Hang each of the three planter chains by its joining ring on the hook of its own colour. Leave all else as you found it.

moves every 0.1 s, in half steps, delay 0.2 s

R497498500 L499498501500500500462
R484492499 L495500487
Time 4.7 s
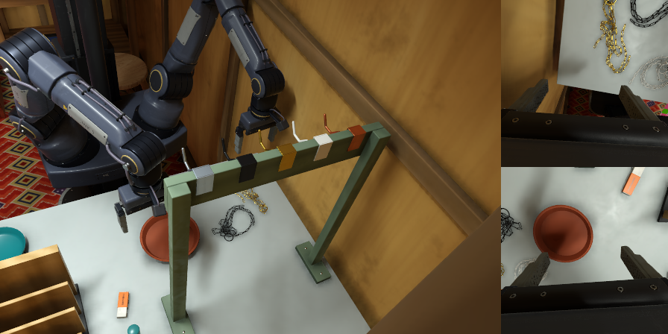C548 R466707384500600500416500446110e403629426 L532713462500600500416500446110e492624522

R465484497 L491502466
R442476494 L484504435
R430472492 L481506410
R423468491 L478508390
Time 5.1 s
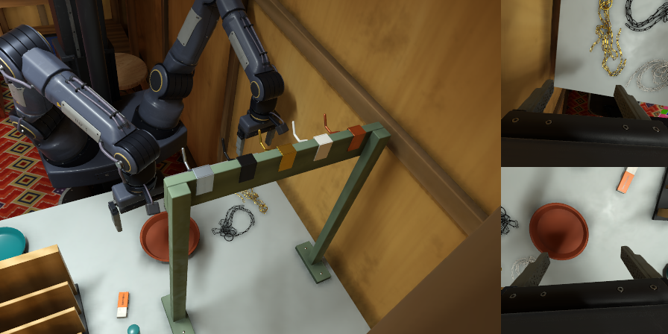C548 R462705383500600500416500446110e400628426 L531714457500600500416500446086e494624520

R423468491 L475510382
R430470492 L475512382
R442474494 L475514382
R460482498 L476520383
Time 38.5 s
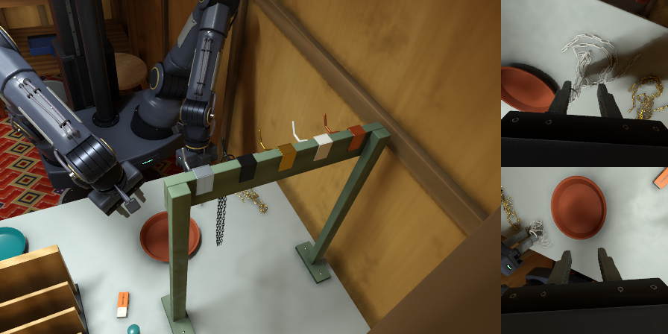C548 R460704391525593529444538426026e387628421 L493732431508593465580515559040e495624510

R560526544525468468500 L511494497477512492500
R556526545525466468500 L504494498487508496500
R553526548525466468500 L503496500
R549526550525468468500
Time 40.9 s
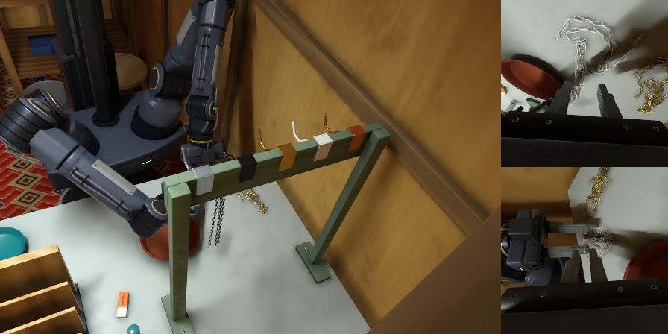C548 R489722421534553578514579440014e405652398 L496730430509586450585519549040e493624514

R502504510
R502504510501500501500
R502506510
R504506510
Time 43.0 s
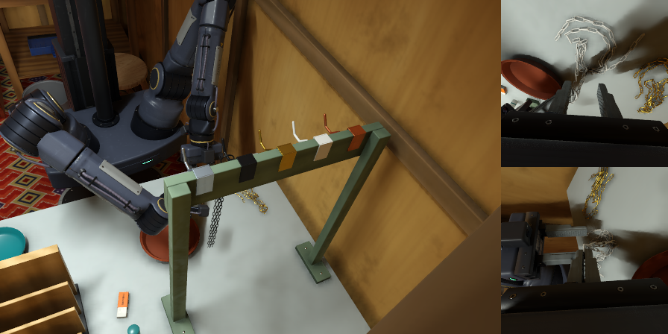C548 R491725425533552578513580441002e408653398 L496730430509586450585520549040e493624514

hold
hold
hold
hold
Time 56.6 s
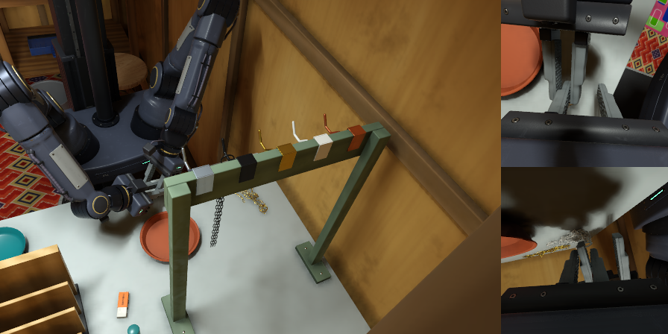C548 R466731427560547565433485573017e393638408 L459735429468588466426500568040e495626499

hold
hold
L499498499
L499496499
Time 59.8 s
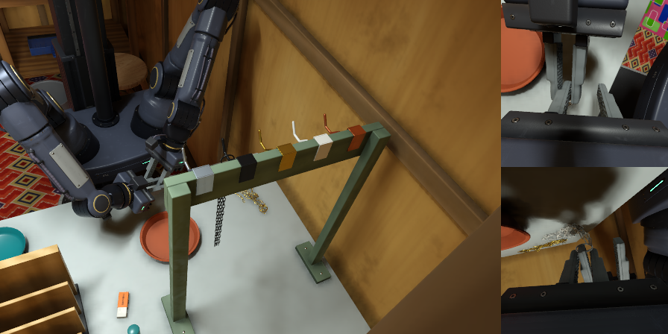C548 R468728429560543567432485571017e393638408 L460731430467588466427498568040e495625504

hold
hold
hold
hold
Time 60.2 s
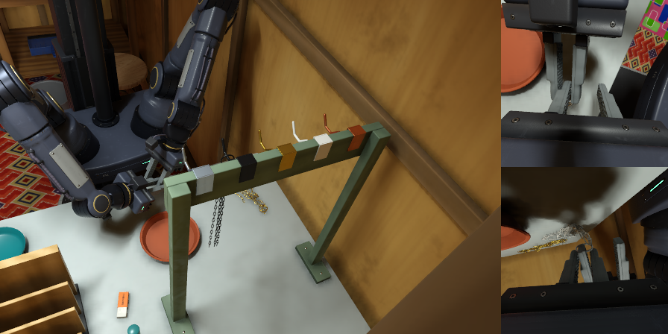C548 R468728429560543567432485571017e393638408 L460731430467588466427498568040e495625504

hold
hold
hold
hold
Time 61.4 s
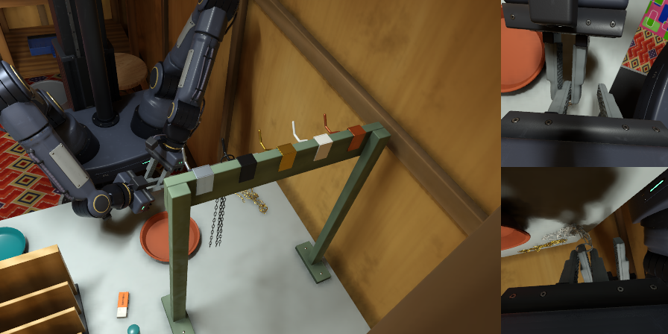C548 R468728429560543567432485571017e393638408 L460731430467588466427498568040e495625504

hold
hold
hold
hold
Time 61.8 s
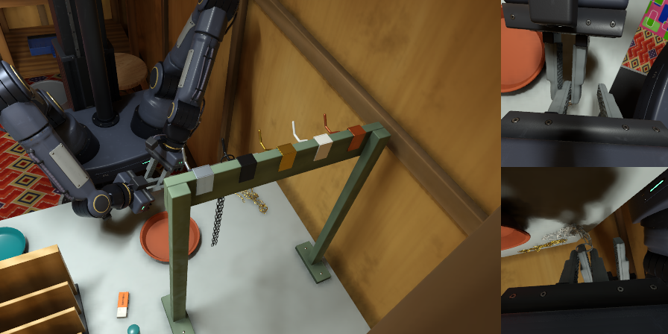C548 R468728429560543567432485571017e393638408 L460731430467588466427498568040e495625504

hold
hold
hold
hold
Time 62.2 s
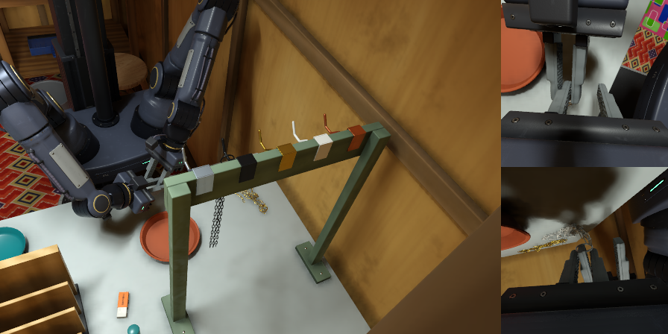C548 R468728429560543567432485571017e393638408 L460731430467588466427498568040e495625504

hold
hold
hold
hold
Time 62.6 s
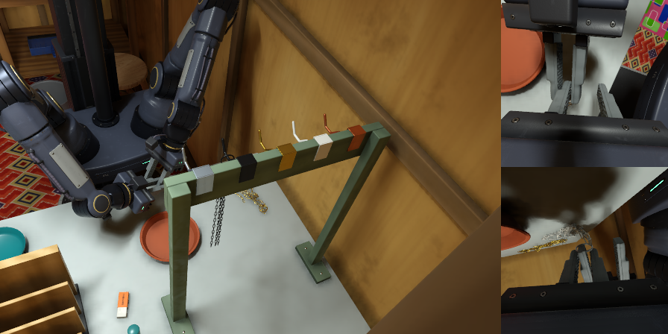C548 R468728429560543567432485571017e393638408 L460731430467588466427498568040e495625504

hold
hold
hold
hold
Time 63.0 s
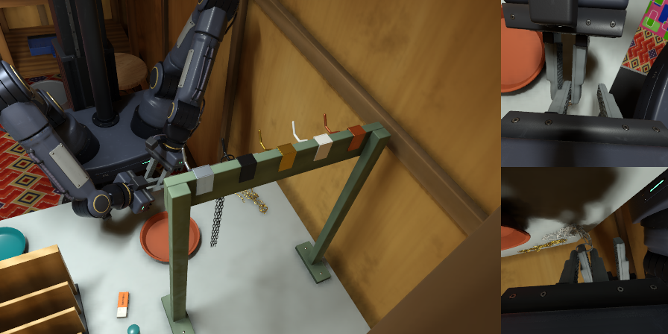C548 R468728429560543567432485571017e393638408 L460731430467588466427498568040e495625504

hold
hold
hold
R499502499 L503494500499498499500
R497504497 L503492500
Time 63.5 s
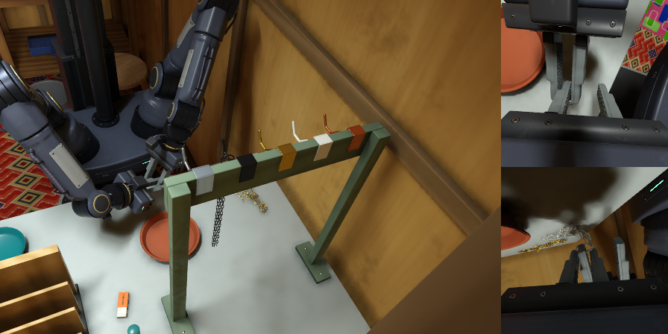C548 R468728429560543567432485571017e393638408 L460731430467588466427498568040e495625504

R496508496 L503488503
R496510496 L504486504
R494514494 L506484506
R493518493 L506482506
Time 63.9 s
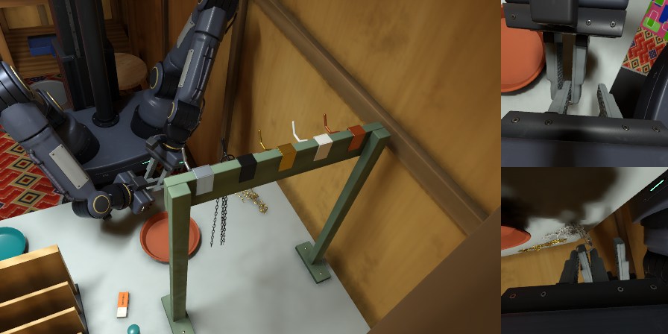C548 R468728429561542568431485571017e393638407 L460731430467588467426498568040e495625505

R491520492 L507480504
R490522490 L507478504
R490522488 L507476504
L509474505496498496500
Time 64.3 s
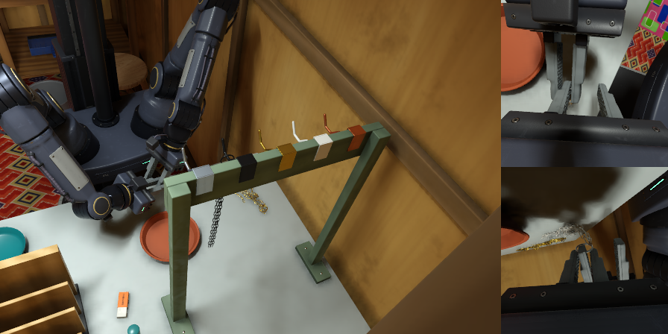C548 R468728429561540568431485571017e393639406 L460731431466588467427497568040e495625504

R490524488
hold
R490524488
hold
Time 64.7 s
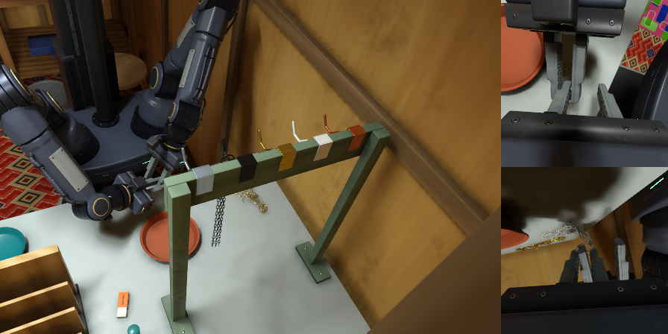C548 R468728429561539569431485570017e393639406 L460731431466588468427497568040e495625505

hold
hold
hold
hold
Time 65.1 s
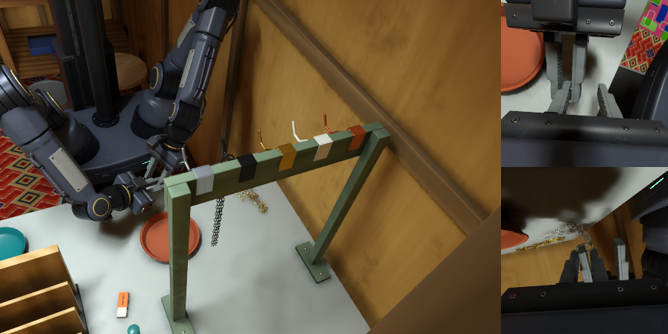C548 R468728429561539569431485570017e393639406 L460731431466588468427497568040e495625505

hold
hold
hold
hold
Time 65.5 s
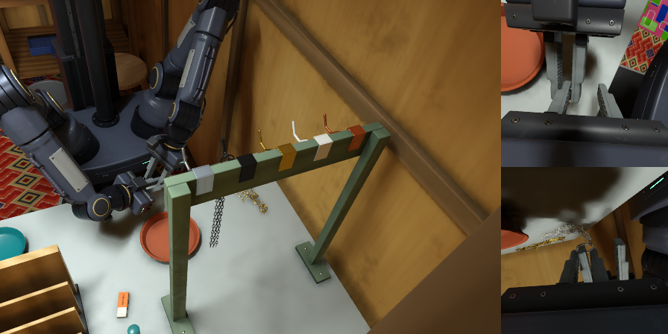C548 R468728429561539569431485570017e393639406 L460731431466588468427497568040e495625505

hold
hold
hold
hold
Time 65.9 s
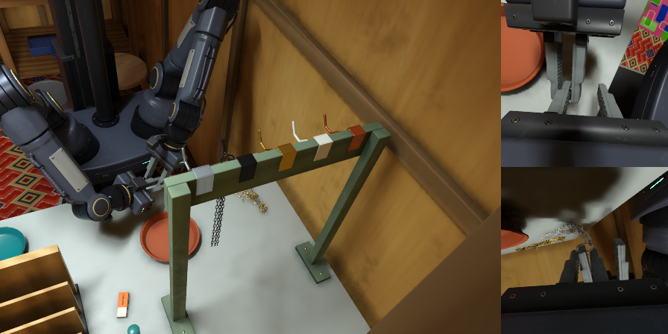C548 R468728429561539569431485570017e393639406 L460731431466588468427497568040e495625505

hold
hold
R490524488486498500500 L510474504
R488526489480492492500 L510472504
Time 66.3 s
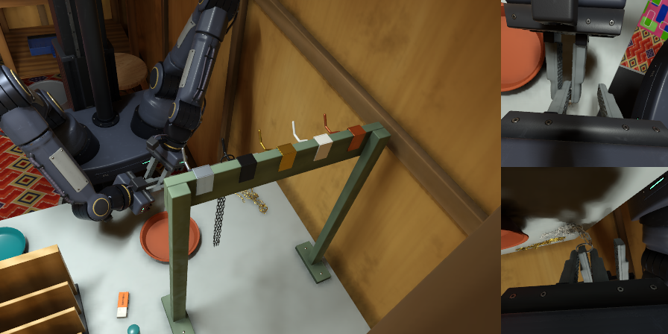C548 R468728429561539569431485570017e393639406 L460731431466588468427497568040e495625505

R487526488476490488500
R487528488477492489500 L510470504
R488528486482496496500
R488528486490500504500 L511468505
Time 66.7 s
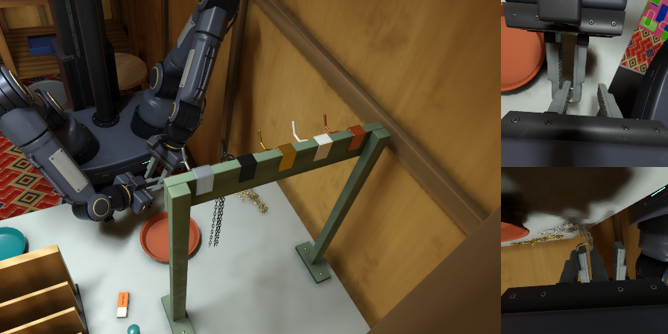C548 R467728430561539569426495567017e393640406 L460731431466588468427496568040e495625505

R490528485499506516500
R490530482505512524500
R490530482508516527500
R490528482508518527500
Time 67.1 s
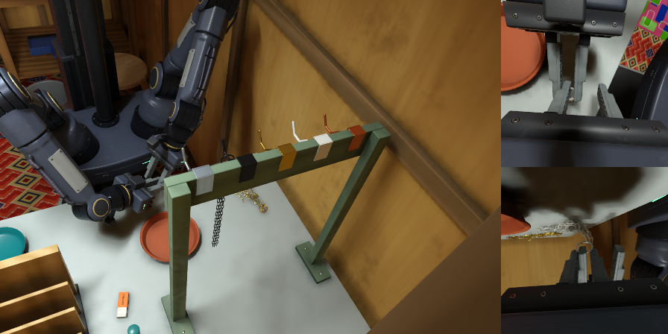C548 R467728430560539570425497566017e393640405 L460730431465588468427496568040e495625505

R490528485503512523500
R490528485496506513500
R488528486486498500500
R488528486477492492500
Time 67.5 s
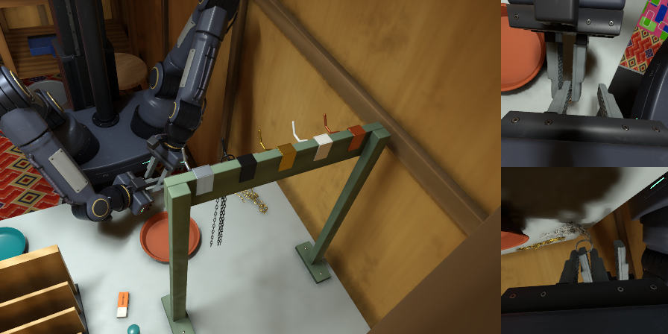C548 R467728429561539569431483571017e393639406 L460730431465588468427496568040e495625505

R487528488474490489500
R487526488474490489500
R488526486480494495500
R488526486487500502500 L510472504
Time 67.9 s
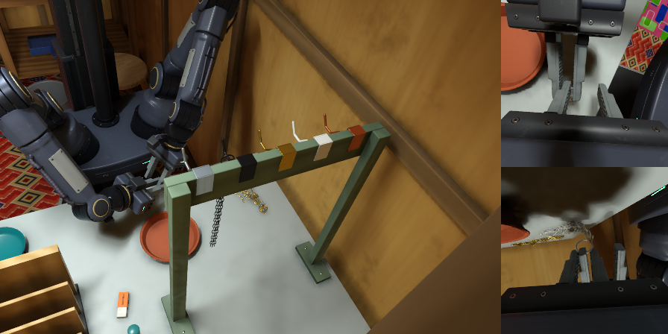C548 R467729430561539569427494568017e393640405 L460730431465588468427496568040e495625505

R490528485498508514500
R490528485506512522500
R490526485509516528500
R490526485509516528500
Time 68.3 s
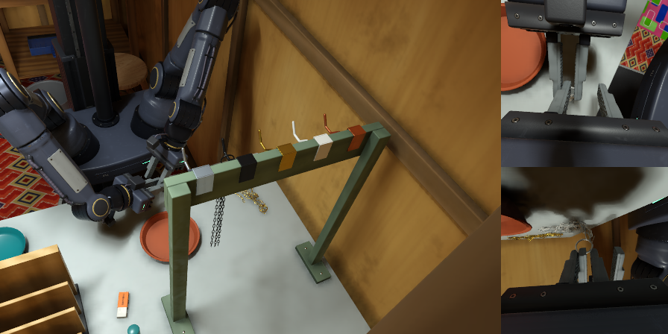C548 R467729430561539569425499566017e392640405 L460730431466588468427496568040e495625505

R491526486503512520500
hold
R490526488486498500500
R487524488479492493500
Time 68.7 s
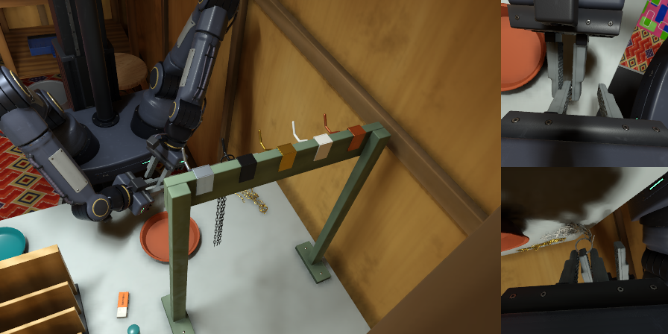C548 R467729429561539569431483571017e393639406 L460730431465588468427496568040e495625505

R487524488476488488500
R488524489476490488500
R490526488481494493500
hold
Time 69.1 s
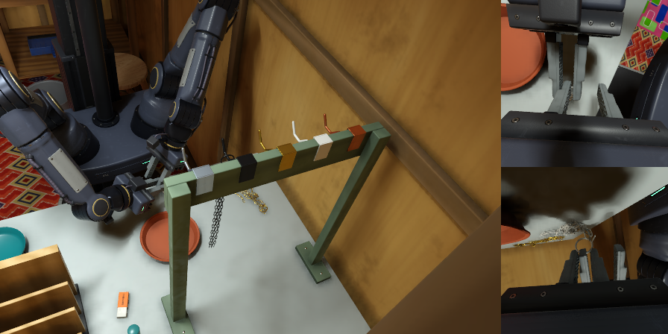C548 R467729429560539569426496567017e392640405 L460730431466588468427497568040e495625505

R490526488498506514500
R491524486506512522500
R491524486511516527500
R491524486509516525500
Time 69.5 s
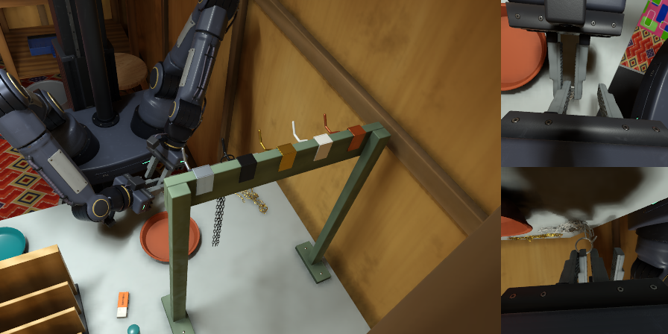C548 R467729429560539569425499566017e392640405 L460730431466588468427497568040e495625505

R491524486503512520500
hold
hold
R490522490
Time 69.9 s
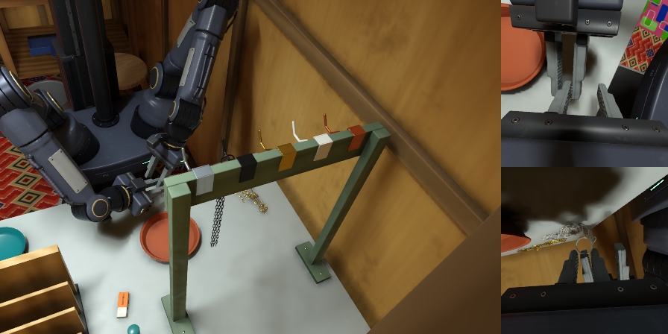C548 R467729429561540568432483571019e393640406 L460730431466588468427497568040e495625506

R490522490493500504500
R490526490486494498500 L509480503
R488530492477488489500 L509484503
R488532492473486482500 L509486503
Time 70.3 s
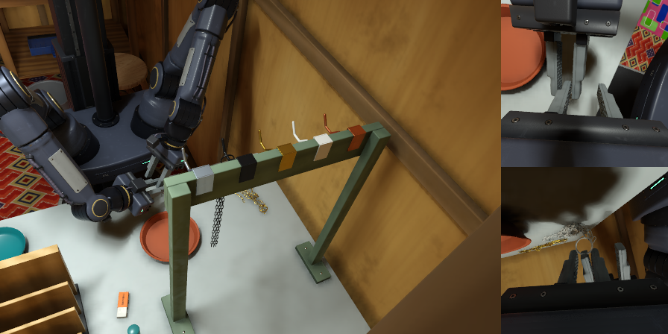C548 R467729429561540568432483571019e393640406 L460730431466588468427497568040e495625506

R488530492473488482500 L509484503496498496500
R496508502484490488500 L504494504
hold
R500500500504504507500
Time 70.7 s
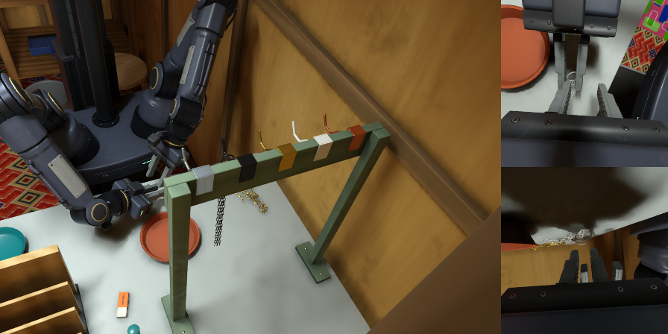C548 R466734428560543567425503566017e393642403 L461728431468588466426499568040e494624508

R500500500513512515500
R501498501519514521500
R501498501517514519500
R500498500510508512500
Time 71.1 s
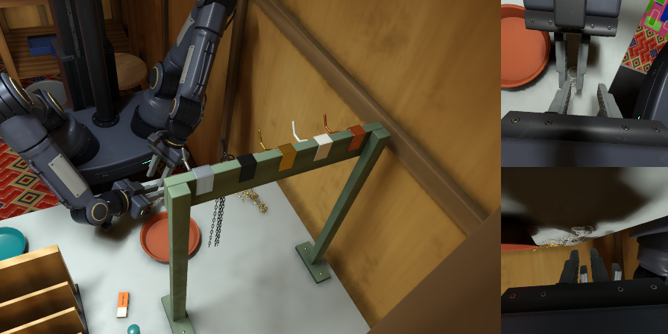C548 R466734428560543567428495569017e393641404 L462729431468588466426499568040e494624508

hold
R499498501493494493500e506500503
R500500503485490483500
R499500504481486479500
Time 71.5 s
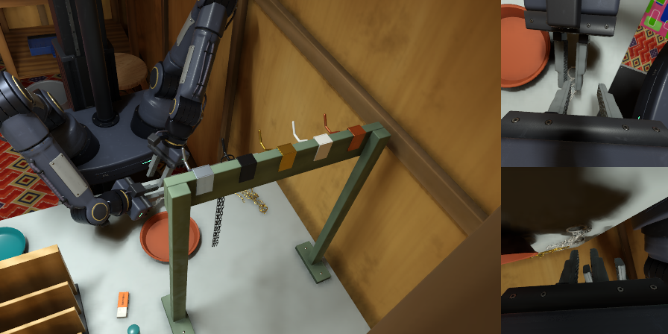C548 R466734427560544567432485572017e394641404 L462729431468588466426499568040e494624508

R497498503483486481500
R496498502490490488500
R499498501
R500500503499500499500
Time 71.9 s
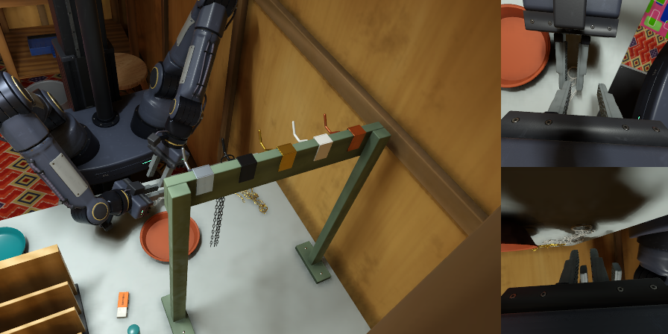C548 R466734428560544567425501566017e394641404 L462729431468588466426499568040e494624508

hold
R499498501
hold
hold
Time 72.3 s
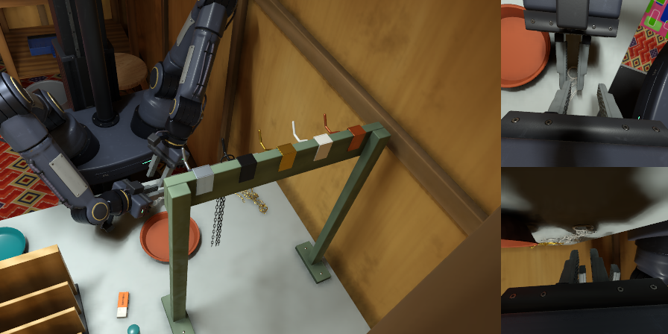C548 R466734428560544567424505565017e393641404 L462729431468588466426499568040e494624508

hold
R490492490
R480484478
R469476465494496500500
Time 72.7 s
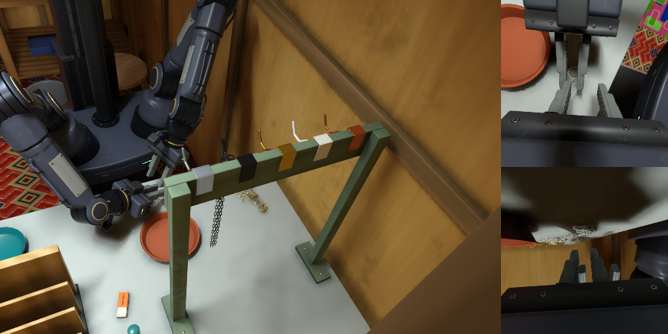C548 R466734428560543567424504565017e393641404 L462729431468588466426499568040e494624508

R467472460490490502500
R464468454482482502500 L499498499504496498500
R459466450473474502500 L498496493507490496500
R456462444463466504500 L497494489511486494500
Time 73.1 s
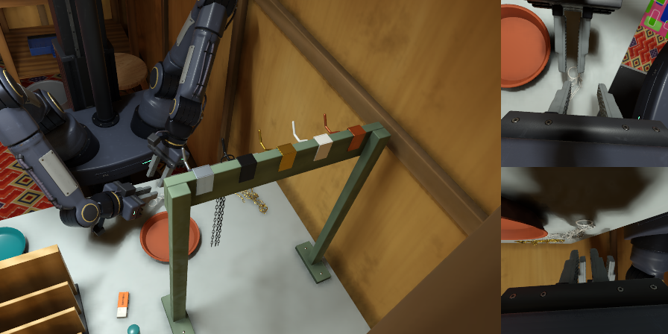C548 R461730421558546567422506563017e389638406 L462729431468588466426499568040e494624508

R455458440456458505500 L497494489514482491500
R456454436451452505500 L498494487517480491500
R457454437448450505500 L498494487517480491500
R462452436445448506500 L498496484517480491500
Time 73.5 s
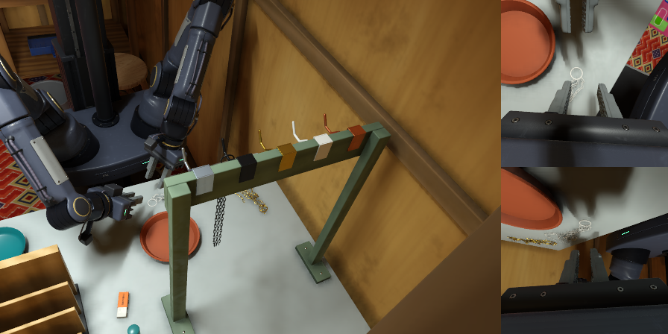C548 R451721408538566564408518536017e385632414 L461728429476593471419498559040e490623503

R464450433442446506500 L498498484518478490500
R469450437442448506500 L498500484520478488500
R475452443448450505500 L497502486518478490500
R480450448451454505500 L497504486518478490500
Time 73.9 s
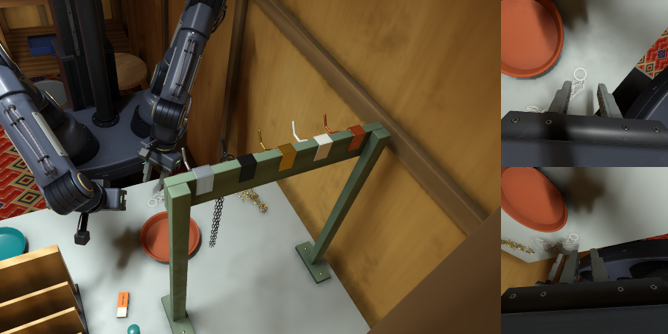C548 R444713396518586547402521499017e383628419 L461727426484596479412496548040e486623498

R486456454456460505500 L497504486517480491500
R489458462463466504500 L498504487517482491500
R494464469472472504500 L497506489514482491500
R497468477477478503500 L498506490513484493500
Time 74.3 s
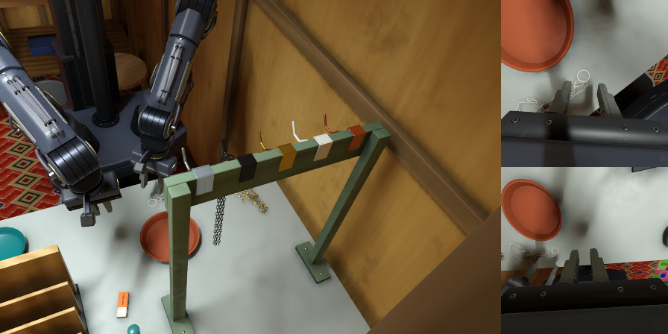C548 R439703385504598518408510463017e381625425 L461728423494599490406498533040e481624490

R498474484482484502500 L498504493510488496500
R498482493 L500502497506494497500
hold
L499500501
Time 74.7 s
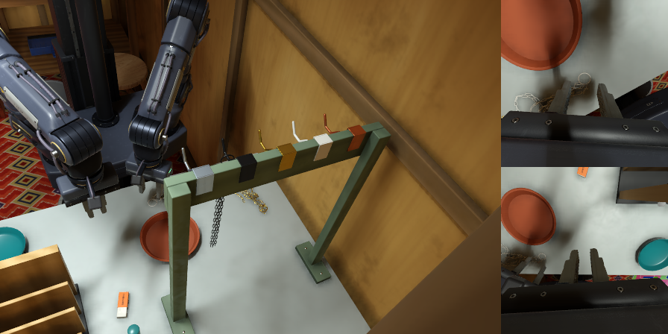C548 R438697379500600501415501447017e379624428 L460729420500600499403500522040e477625483

hold
hold
hold
L502522507500506500497
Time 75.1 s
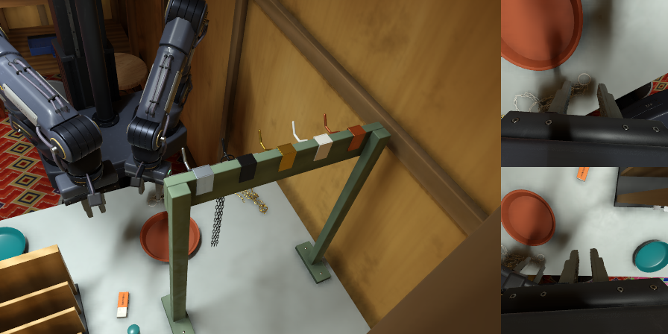C548 R438696379500600500416500446017e379624428 L460730420500600500402500522040e476625482

L502544510500514500500
L502554513501516501500
L500546508500512500500
L500538506500506500500
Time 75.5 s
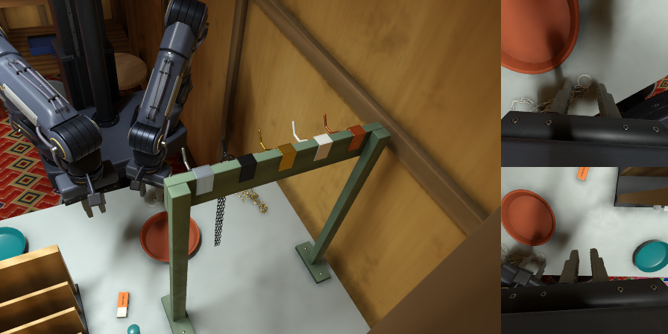C548 R438696379500600500416500446017e379624428 L460735421500600500404500528037e477626480

L499530504
L500516503
hold
hold
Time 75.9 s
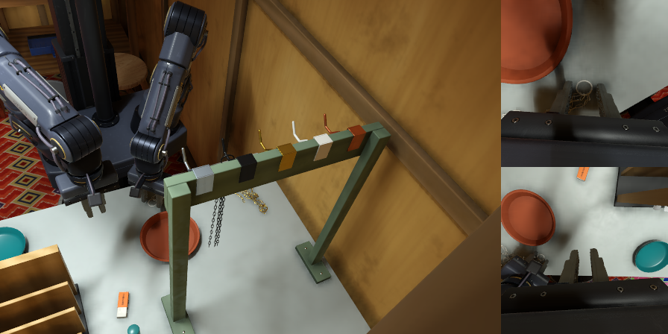C548 R438696379500600500416500446017e379624428 L460743422500600501405500531037e476629475

hold
hold
L500500500500500500484
hold
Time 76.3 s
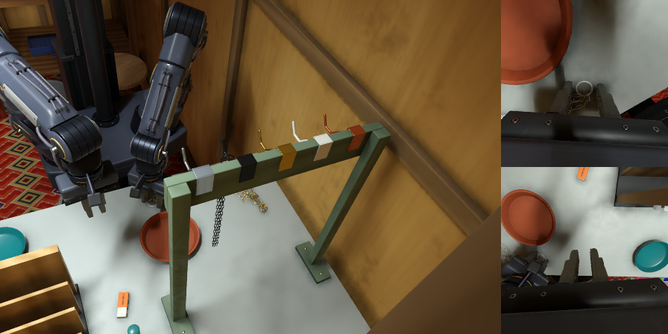C548 R438696379500600500416500446017e379624428 L461743422500600500405500531037e477629475

hold
hold
hold
hold
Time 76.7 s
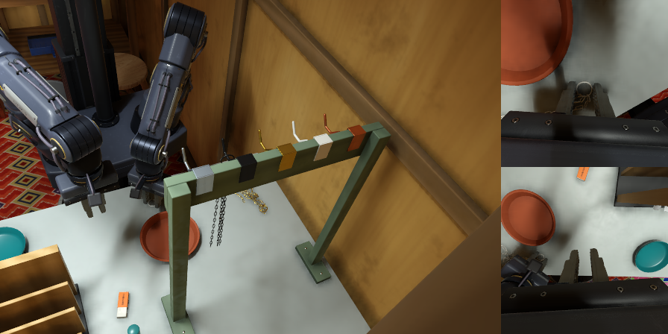C548 R438696379500600500416500446017e379624428 L461743422500600501405500531026e477629474

L500498503500500500494
hold
hold
L499500501
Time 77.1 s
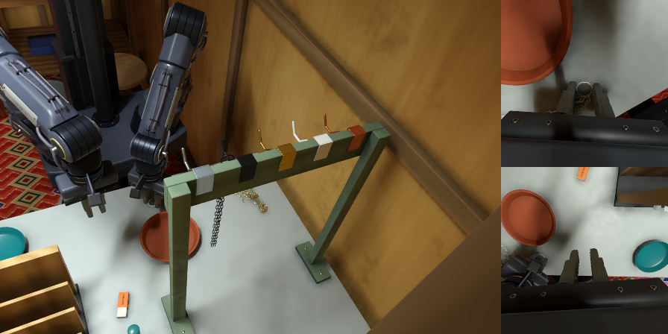C548 R438696379500600500416500446017e379624428 L461743422500600501405500531026e477629475

hold
hold
hold
hold
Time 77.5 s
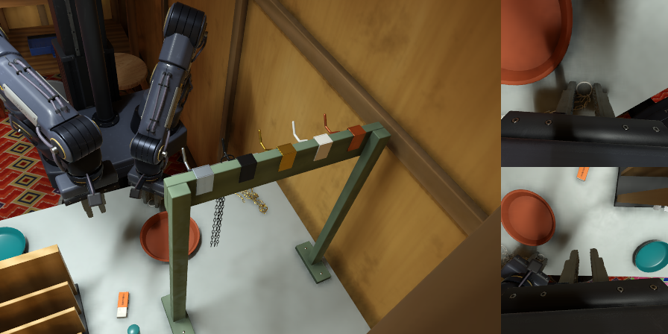C548 R438696379500600500416500446017e379624428 L460743422500600501405500531026e476629475

hold
hold
hold
hold
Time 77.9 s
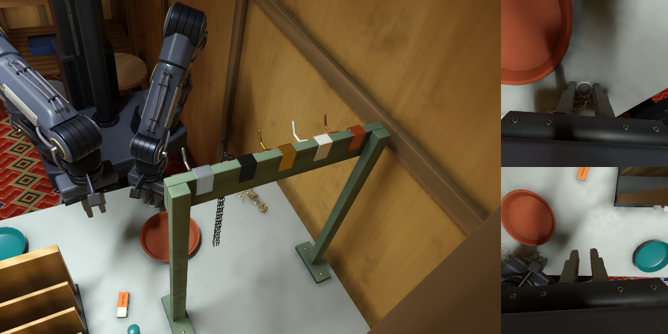C548 R438696379500600500416500446017e379624428 L460743422500600501405500531026e476629474

hold
hold
hold
hold
